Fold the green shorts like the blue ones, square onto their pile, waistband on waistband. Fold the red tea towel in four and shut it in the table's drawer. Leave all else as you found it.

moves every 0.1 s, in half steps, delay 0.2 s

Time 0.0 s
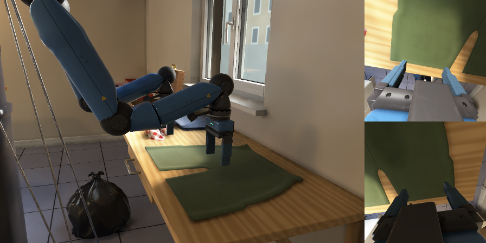C514 R529586465500600500533500406094e455547443 L485586543500600500533500406094e410552535

hold
L499498507
L502494520502498499500
L504490532501496497500
L505490538501496497500
L506488547501496497500
L505484554503496496500
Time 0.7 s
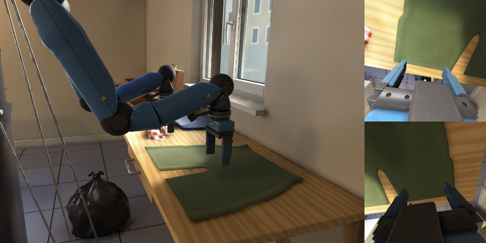C514 R529586465500600500533500406094e455547443 L486584548501600501535500406094e410552537

L507482562503496496500
L507480570502494495500
L506476577502492495500
L507474581504492495500
L507474581504494495500
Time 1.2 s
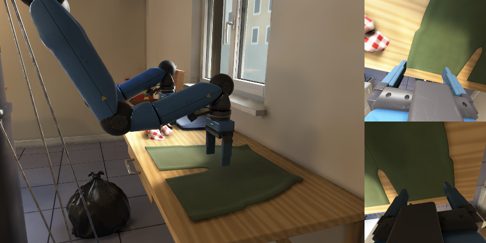C514 R529586465500600500533500406094e455547443 L488579567506600502540500408094e414550543

L507474581503494496500
L507474581503492496500
L505474582503492494500
L505474582503494494500
L504474580503494496500
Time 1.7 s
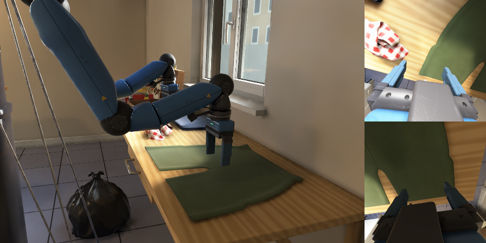C514 R529586465500600500533500406094e455547443 L489573587509599505545500411094e418547551

L504472580503492496500
L504472580503492498500
L504472580502494499500
L502472581500492500500
L500472582500492500500
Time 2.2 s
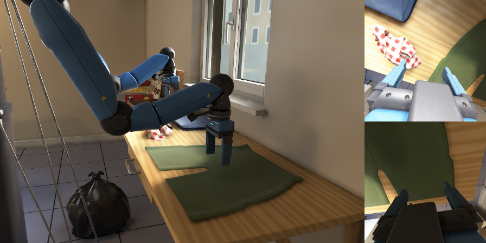C514 R529586465500600500533500406094e455547443 L491565610512599507551500414094e423541562

L501472580500494500500
L501472580502494499500
L499470581502492499500
L500470578500492500500
L501472575500494500500
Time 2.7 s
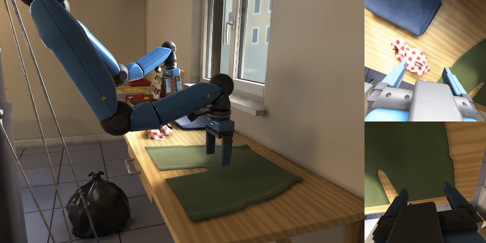C514 R529586465500600500533500406094e455547443 L491558632511599508557500418094e429530576

L500474569502494499500
L498476563502494499500
L499480556
L499482547502496499500
L498484538502496499500
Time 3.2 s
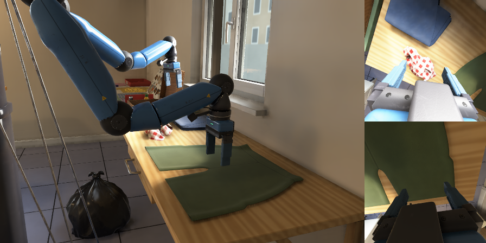C514 R529586465500600500533500406094e455547443 L491551653511599508561500421094e433513591

L499486531
L500490521500498500500
L500496509
hold
hold
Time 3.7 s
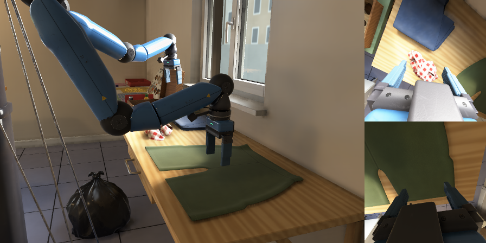C514 R529586465500600500533500406094e455547443 L491548660511599508563500423094e434505595

L497500499
L486504499501502502500
L474510499501504502500
L462514498500504500500
L455516498500506500500
L446520498501508502500
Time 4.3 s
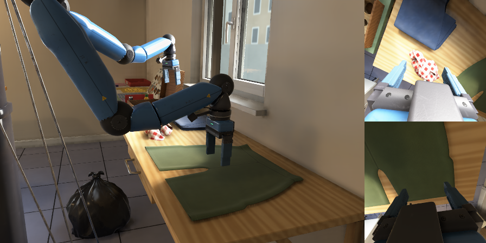C514 R529586465500600500533500406094e455547443 L488549660510599509562501422094e432509595

L436524497500508504500
L426528495500510504500
L421530494499510503500
L417530491499510503500
L417530491502512503500
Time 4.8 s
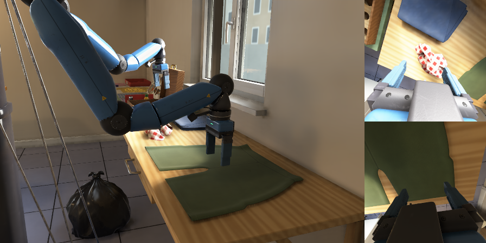C514 R529586465500600500533500406094e455547443 L470556659509599509555502417094e420524591

L416530490502512503500
L418528489500510504500
L420528488500510504500
L420528488500512504500
L419528486500512504500
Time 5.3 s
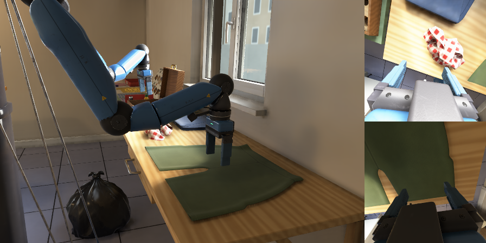C514 R529586465500600500533500406094e455547443 L447564656507599509546504411094e407536585

L418528484498512505500
L419526481497514504500
L419526481497514504500
L419526481498514505500
L419526481500514504500
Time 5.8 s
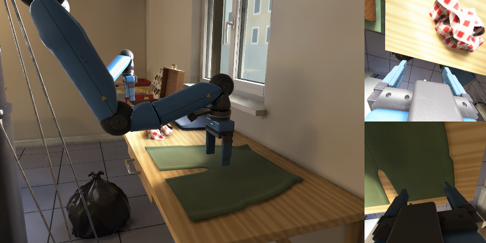C514 R529586465500600500533500406094e455547443 L427571653505600507536505407094e398543579

L419524481500514504500
L419522479498512505500
L425520480498512505500
L433520483497512504500
L443516484499510503500
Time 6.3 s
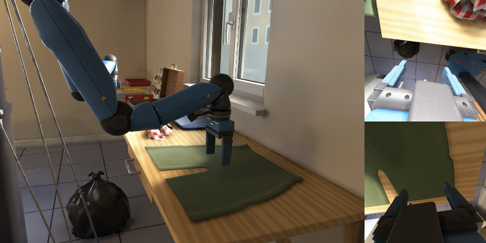C514 R529586465500600500533500406094e455547443 L404578647502600506523506403094e388548570

L453514485499508503500
L461512488499506503500
L470508492499504503500
L482502496
L495500498
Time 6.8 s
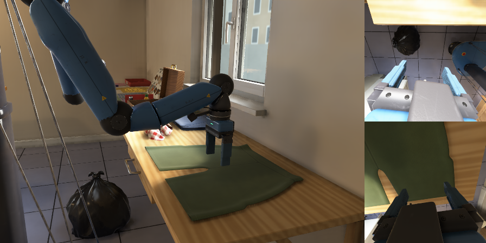C514 R529586465500600500533500406094e455547443 L389583643500600505514505401094e383551565

L500500500
hold
B500501499
B501505493
B503513482
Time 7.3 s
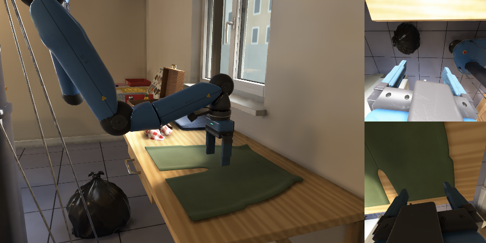C514 R529586465500600500533500406094e455547443 L387583642499600505513505401094e383551564

B506522469
B509531457
B512538446
B514544438
B515548431
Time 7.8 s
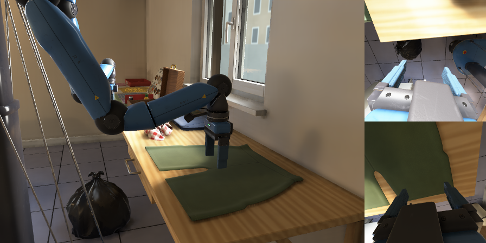C514 R526586460500600500522500403094e451547445 L405583652500600505502505400094e390551573

B516550428
B517551426
B517551426
B515549430
B514545436
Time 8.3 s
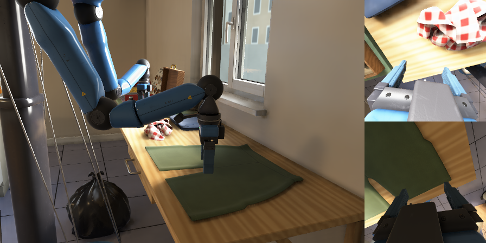C514 R518586450500600500496500400094e442547455 L453583667501600505475505403094e416551595

B512540443
B510532453
B507524464
B504516477
B501507490
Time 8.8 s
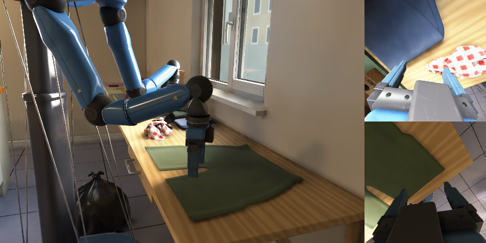C514 R510586444500600500474500403094e437547466 L493584670502600504455505411094e444551607

hold
hold
hold
hold
hold
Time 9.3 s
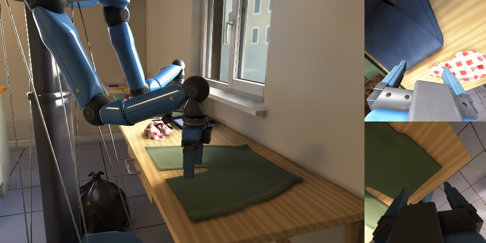C514 R508586442500600500471500404094e436547468 L498583669502600504453505412094e449551609

hold
hold
hold
B500500501
B498503509
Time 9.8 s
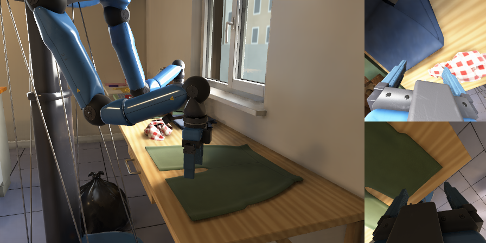C514 R509586443500600500471500404094e436547468 L498583669502600504453505412094e449551609

B496509526
B493516543
B491519552
B490520553
B492516545
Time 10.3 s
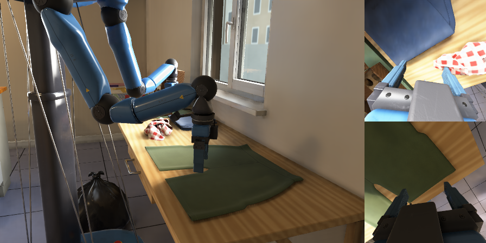C514 R517586458500600501481501402094e440547475 L485583683502600505461505408094e443551616

B495510530
hold
hold
hold
hold
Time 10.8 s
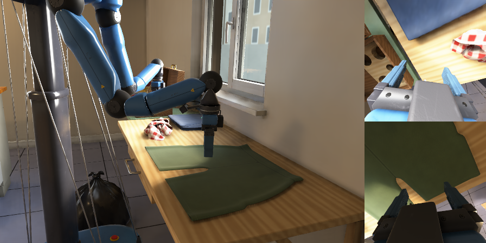C514 R523585481500600500492500400094e447547490 L465583700502600504472505404094e430551630

hold
hold
hold
hold
hold
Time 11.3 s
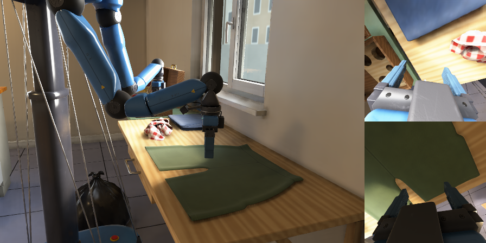C514 R523585480500600500492500400094e447547489 L466584700501600505472505404094e430551630

hold
R495500507 L510500494500498500500
R487502514500498500500 L521500488499496498500
R482504517 L530500483499496498500
R481504520499496498497 L534500479499496498497
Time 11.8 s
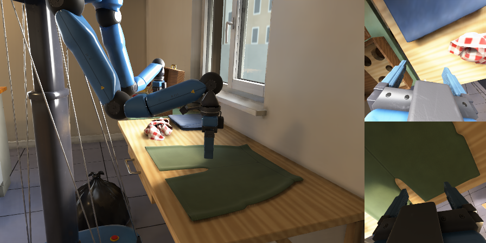C514 R523586481500600500492500400094e447548490 L468583698501600505473505404094e430551630

R479506521 L540500473499494498500
R476508523502496499495 L544500468498494497495
R473508529502496499500 L549500465498494497500
R470508533500496500497 L556498464498492497500
R469508535500494500500 L562498459498490497500
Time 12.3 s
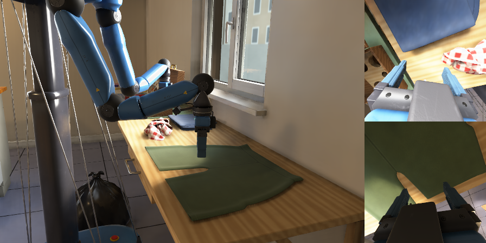C514 R516588488501600500496500400089e439551492 L480583690503600504479504402089e434551627

R467510539499494498500 L566500454498490497496
R465510540501494497500 L568500450497490495500
R464510543502494499496 L569498447497490495500
R464508546500494500500 L567498444497490495500
R464508546500494500500 L569500443497490495496
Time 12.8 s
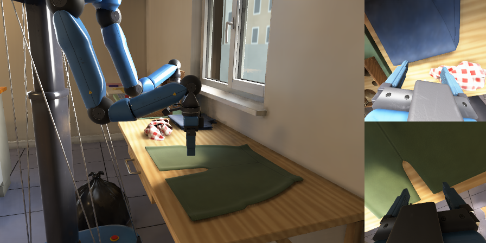C514 R507590498503600500501500400083e429554495 L498583678506600502488503401085e439551624

R464510546502492499500 L569500443497490495500
R466510546501492497495 L566500442499490494497
R467508548501494497500 L563500440498488497500
R469508547502494499500 L560498439498488497500
R472508548502494499500 L559498437497490495500
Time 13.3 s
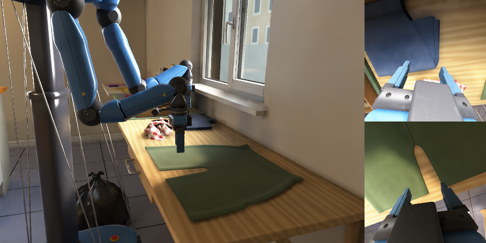C514 R498593510504600500507500400078e421556497 L515583663510599502498502400078e444550621

R470508549500494500497 L558500435497490495496
R472506548500494500500 L555500435499490494500
R474504547500494500500 L552498434500490496500
R474504547 L552498434498492497500
R475506549501496502497 L552500434499492498500
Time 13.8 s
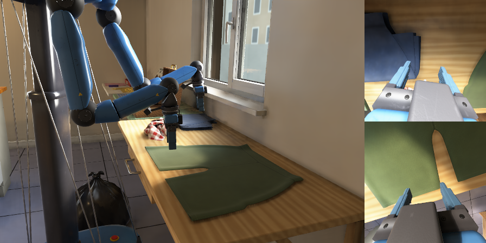C514 R490595525505600500514499401075e415556497 L532583644514599502509501400074e452548616

R475506549501496502500 L551502432501492497500
R475504549501496502500 L553502431501494497497
R475504549501496502500 L550504430499494498500
R476504550501496502497 L549504429498492497495
R476504550501496502500 L549504429500492496500
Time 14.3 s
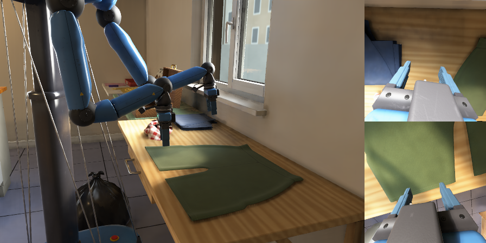C514 R483596537504600500517500401072e413557498 L545584627515599503515501401074e459545611

R476504550501496502500 L547504428501492497500
R476504550501496502500 L547504428501492497500
R477504549 L548504425501492497500
R478504547499498503500 L544504427501494497500
R480502546499496503497 L540504432499494498497
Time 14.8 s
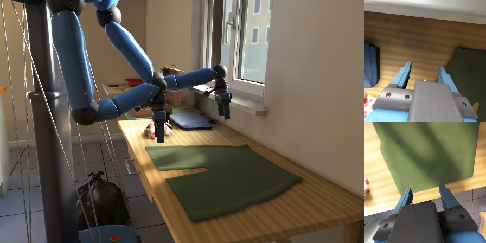C514 R476598551503600500520500402069e415556501 L559586607517598505523501403069e468540604

R481502543501496502500 L536504437499494498500
R483502539 L531504441500494496496
R486502536501498502500 L527504446500494496500
R486502533 L524502450499496498500
R489500529501498502500 L521502456500496500500
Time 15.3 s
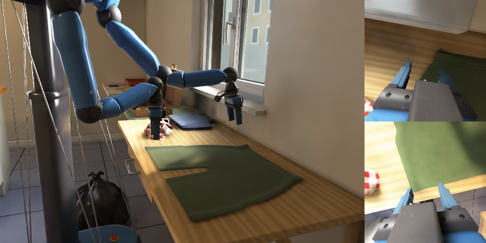C514 R471598562501600500523500403066e417556505 L569587589519598506529500404065e478532595

R490500524 L519502460
R491500521500498500500 L516502468499498498500
R492500518 L512502473499498498500
L506500485
hold
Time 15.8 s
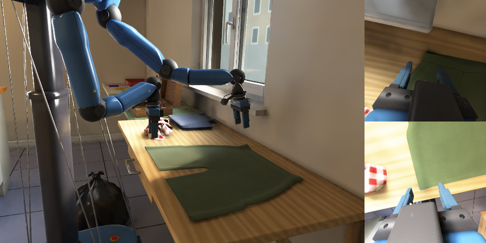C514 R469599570500600500524500403066e418555509 L574588578519598507532500405065e484524589

hold
hold
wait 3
R498504501 L498504501
R498518501e501518502 L498518501e500520500
R500534500e501536502 L500534500e500536500
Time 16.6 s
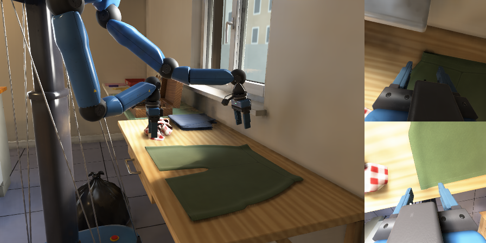C514 R468599570500600500524500403066e419555509 L575588577520598506532500405065e485523588

R502542499e501544502 L500542500e500544500
R503536501e501540502 L503536501e500542500
R500526500e501530502 L500526500e500530500
hold
hold
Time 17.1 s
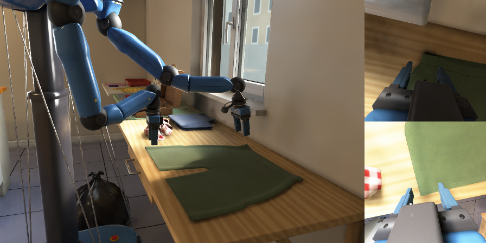C514 R469608570500600500524500403066e419563509 L575597577519598506532500405065e485531589

hold
hold
hold
R500502500 L501506502501500497500
R498504501 L501510502
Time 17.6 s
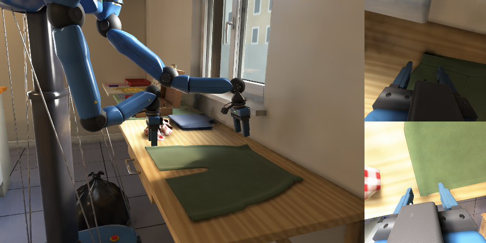C514 R468609570500600500524500403066e419565509 L575598577519598506532500405065e485533588

R498506501502498499500 L500514500501504497500
R500506500 L502516499502506495500
R500508500503500498500 L502522499503506494500
R498510501 L504526500502506492500
R498510501503500496500 L504528500502506492500
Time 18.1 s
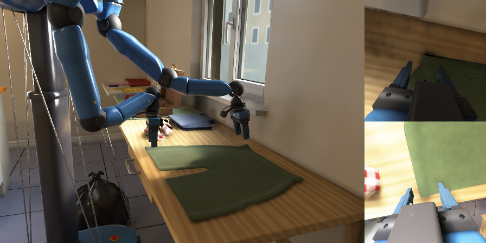C514 R468610570501600502525501403066e418565508 L575602577524597507529500404065e484535588

R498512501503500496500 L504528500502506492500
R498512501503500496500 L504528500502506492500
R500510500 L503526501502506492500
R500508500503500498500 L502522499501506493500
R500506500 L502520499502506495500
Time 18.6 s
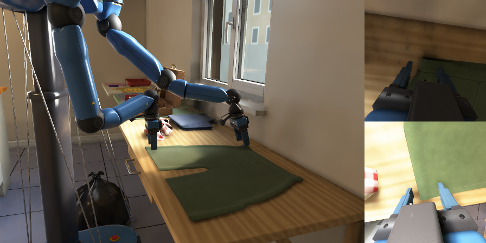C514 R468614571504600504525502403066e416565507 L577610577531595508524500403065e482537588

R498506501 L503516501503504496500
R497504499501500497500 L502512499501502497500
R499502498
R500502500500500500500
hold
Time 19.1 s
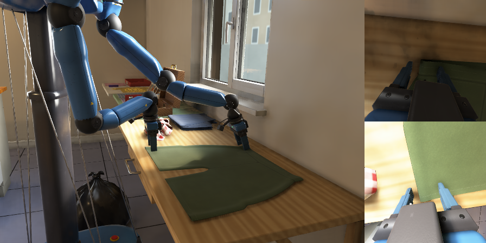C514 R468615571506600505525504403065e416566506 L577614577535593507521500402065e482537588

hold
R500504500 L500502500
R500504500500500500492 L500504500500500500493
R500504500
hold
R500504500503500501500
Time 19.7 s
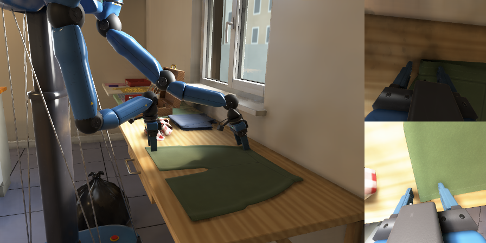C514 R468615571506600505525503403066e416566506 L577614577535593507521500402065e482537588

R500504500503500501495 L501504502500500500495
R501504497 L500504500
R501504497500500500494 L501504497502500499494
R502504495 L503504496
R502504495501500502493 L503504496501500502494
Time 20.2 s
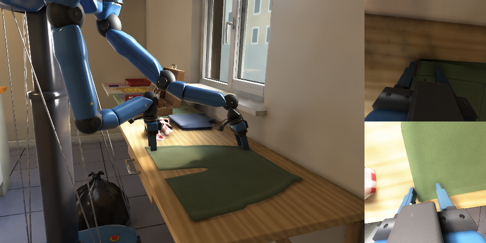C514 R468615570506600505525503403047e415566505 L577614577535593507520499402047e482537588

R502504495 L502504495
R502504495503500501495 L502504495500500500494
R503504494 L502504495
R502504495500500500494 L500504496502500499495
R502504495 L502504495
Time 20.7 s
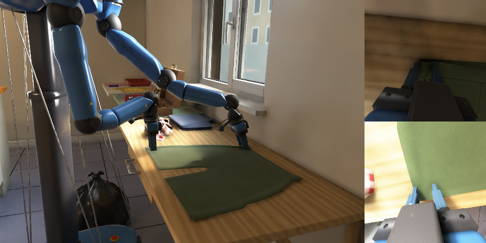C514 R468615569505600505526504403035e415566504 L578614575535593507520499402035e482536588

R502504495500500500495 L503504496501500502494
R502504492 L502504495
R502504492500500500494 L502504495500500500494
L502504495
R502504495501500502494 L503504496500500500495
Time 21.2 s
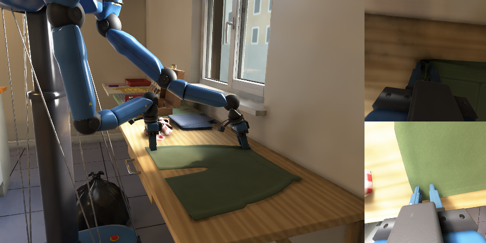C514 R469615568506600505526503403024e415566504 L578614574535593507520500402024e483534587

R502504492 L502504495
R501504493500500500494 L502504495500500500493
R501504493500500500494 L502504495500500500493
R502504495500500500495 L502504495
R502504495 L502504495
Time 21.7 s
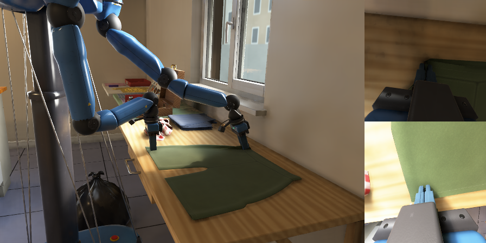C514 R469615566505600505526504403002e414566503 L578614572535593507520499402006e484534586

R501504493 L503506494
L502506495
hold
hold
hold
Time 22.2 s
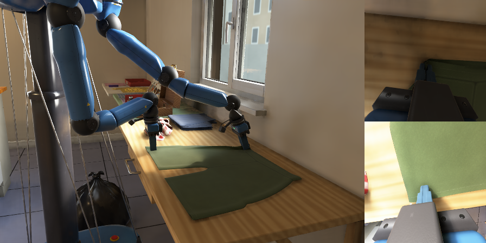C514 R469615565506600505526504403000e414566502 L579614571535593507520500402006e485532585

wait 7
R501500497499500503510
R503498498499500503508
R504494500497500504500
R503490501496500505510
R502488503496500505500
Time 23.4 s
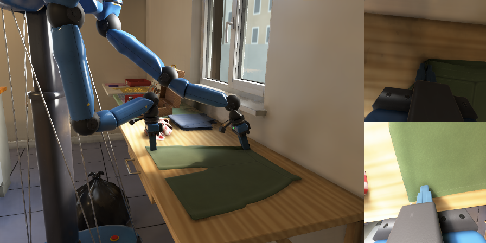C514 R469615564505600505526504403000e414566503 L579614571535593507520500402006e485532585

R502490503496500505517
R502492503496500505500
R500494504496500505526
R501496506
R499498507500500500514
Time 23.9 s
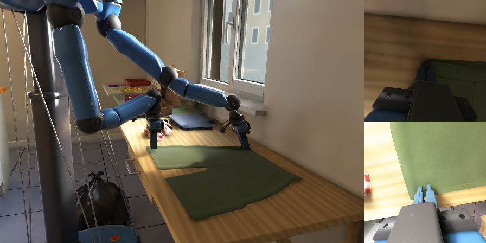C514 R470612565500600501526501403016e417566506 L579614571535593507520500402006e485532585

R499498507
R500498509500500500507
R499500507
R498500505
hold
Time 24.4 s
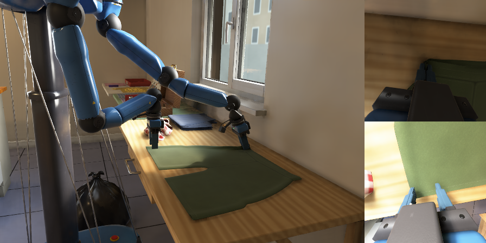C514 R470611567500600500526500403052e418565508 L579614571535593507520500402006e485532585

hold
R502504499
R502508499
R502510499
R500512500
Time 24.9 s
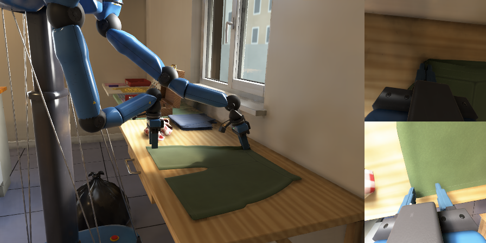C514 R469612568500600500526500403052e418565508 L579614571535593507520500402006e485532585

R501512502
R501512502
R502510499
R502508499
R502506499
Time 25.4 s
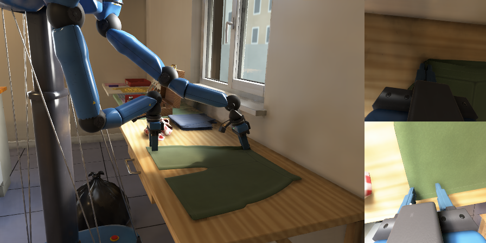C514 R469615568500600500526500403052e418565508 L579614571535593507520500402006e485532585

R500506500
R502508499500500500494
hold
hold
hold
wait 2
